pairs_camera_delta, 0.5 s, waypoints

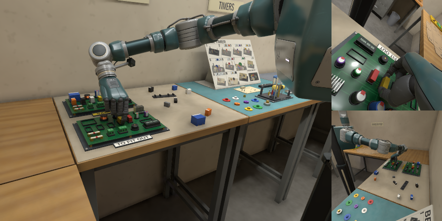R -151 27 698, -3 93 37, 56 32 -77, 9, tips 16 31 123, 16 64 124, 7 45 63, -10 43 56, -22 42 51. Base. Camera 1178, 5 -92 -38

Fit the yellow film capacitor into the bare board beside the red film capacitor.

position x=+0 y=-7 z=-2 rotation rx=-0.1 ry=+0.0 rz=-0.1 grip=+3 thumb thumb_x=+0 thumb_y=-2 thumb_z=+0 index index_x=+0 index_y=+3 index_z=+0 middle middle_x=+0 middle_y=+0 middle_z=+0 ring ring_x=+0 ring_y=+0 ring_z=+0 little little_x=+1 little_y=+0 little_z=+0 | base forward=+0 left=+0 turn_left=+0.0
